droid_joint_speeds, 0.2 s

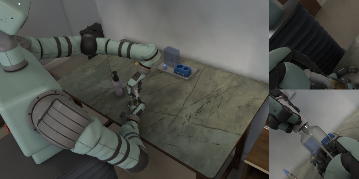R joints 32 14 -77 67 66 53 38, 435 88 90, 27 96 11, 96 -28 4, 0, tips -6 14 97, 17 29 65, 5 24 60. L joints 73 19 -68 64 149 -133 -72, 420 39 162, 1 3 -100, 100 -3 1, 18, tips 13 -23 104, 18 -54 105, 4 -53 106. Torso joints 303. Base. Camera -11 -693 887, 39 66 -64, 79 -60 -14

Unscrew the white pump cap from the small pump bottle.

[0.00, 0.00, 0.00, 0.00, 0.00, 0.00, 0.00, 0.98, 0.000, 0.000, 0.000, 0.000, 0.000, 0.000, 0.000, 0.000, 0.000, -0.18, 0.23, 0.19, 0.26, -0.30, 0.62, 0.43, 0.97, 0.000, -0.011, -0.004, 0.000, 0.000, 0.000, 0.000, -0.005, -0.003, 0.000, 0.000, 0.000, 0.00]
